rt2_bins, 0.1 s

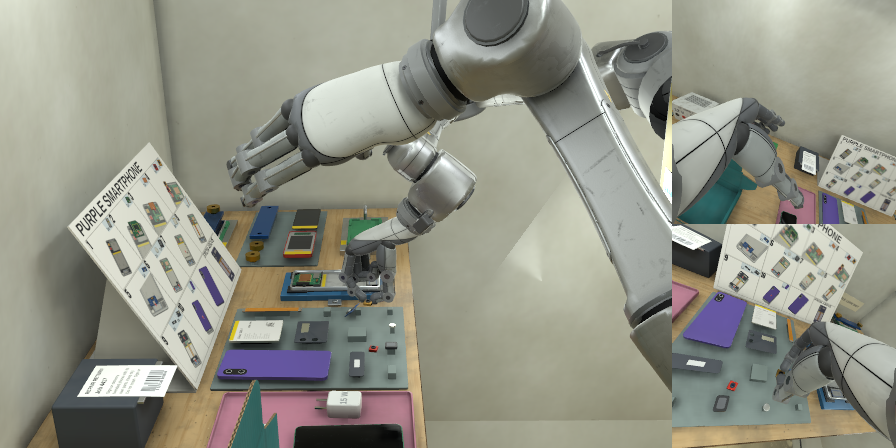R 539 -196 59, 8 9 -99, 91 -41 3, 0, tips 18 40 123, 19 62 124, 7 48 72, -11 44 64. L 612 265 441, 33 -71 -62, -89 -45 5, 104, tips 9 10 133, 25 -112 135, 7 -113 135, -11 -113 131. Base. Camera 580 985 653, 1 -93 -36, -100 1 -4

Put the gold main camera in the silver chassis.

0 139 114 128 127 128 135 255 128 128 128 128 128 128 128 128 128 128 128 128 128 128 128 128 128 128 0 128 128 128 128 128 128 128 128 128 128 128 128 128 128 128
